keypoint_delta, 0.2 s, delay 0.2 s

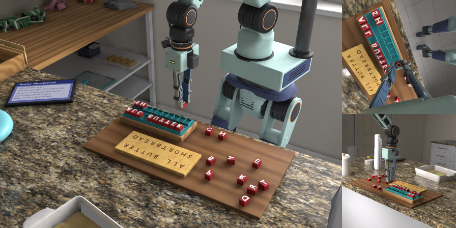R 24 672 1105, 0 100 0, 61 0 79, 23. Base. Camera 785, -1 55 83, 100 2 0

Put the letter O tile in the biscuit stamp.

R403512547506499502493500497 B500500500
